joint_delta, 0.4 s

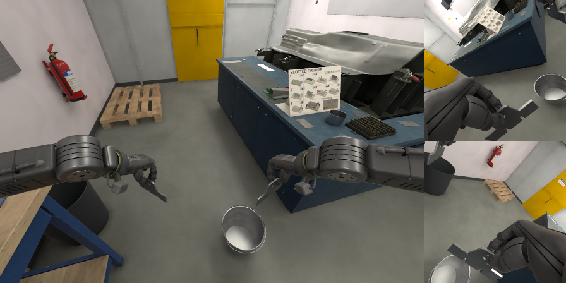R joints 120 69 -123 137 68 -50 45, 424 -182 937, 1 0 -100, 86 50 1, 0, tips 13 33 105, 21 44 106, 5 46 105, -8 36 47, -18 35 43. L joints 105 72 -105 136 68 -56 42, 424 189 937, 0 0 -100, -87 50 0, 0, tips 12 -33 105, 20 -46 106, 5 -46 105, -8 -36 47, -18 -35 43. Torso joints 652. Base. Head 0 40. Camera 138 2 1332, 76 0 -65, 0 -100 0

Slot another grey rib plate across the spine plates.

R501500500500501500499501t504520492i496489495m500492495r500500500l500500500 L501500501500501499500500t502483494i499507497m500509495r500500500l500500500 B511439504 E501500
